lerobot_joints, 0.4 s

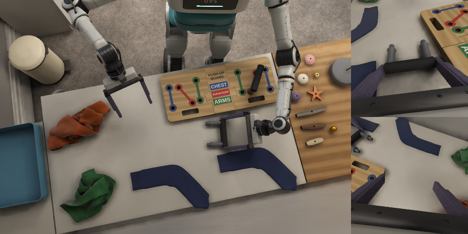R joints 37 73 -27 120 -105 67 13, 512 -295 162, 58 29 -76, 45 -90 0, 128. L joints 50 23 -33 54 89 -81 -78, 598 109 18, 7 -78 -62, -100 -8 0, 128. Torso joints 326. Base. Camera 745 -114 1282, -17 -1 -99, -2 100 0
{"right_j1.pos": 36.8, "right_j2.pos": 72.5, "right_j3.pos": -27.5, "right_j4.pos": 120.2, "right_j5.pos": -105.4, "right_j6.pos": 66.8, "right_j7.pos": 12.7, "right_grip.pos": 100, "left_j1.pos": 49.8, "left_j2.pos": 22.7, "left_j3.pos": -32.5, "left_j4.pos": 53.7, "left_j5.pos": 88.8, "left_j6.pos": -80.7, "left_j7.pos": -78.0, "left_grip.pos": 100, "t1.pos": 326.2, "forward.pos": 0.0, "left.pos": 0.0, "turn_left.pos": 0.0}

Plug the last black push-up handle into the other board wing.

{"right_j1.pos": 36.8, "right_j2.pos": 72.5, "right_j3.pos": -27.4, "right_j4.pos": 120.2, "right_j5.pos": -105.4, "right_j6.pos": 66.7, "right_j7.pos": 12.7, "right_grip.pos": 100, "left_j1.pos": 49.8, "left_j2.pos": 22.8, "left_j3.pos": -32.5, "left_j4.pos": 53.9, "left_j5.pos": 88.8, "left_j6.pos": -80.6, "left_j7.pos": -77.9, "left_grip.pos": 86, "t1.pos": 326.2, "forward.pos": -0.1, "left.pos": 0.0, "turn_left.pos": 0.0}
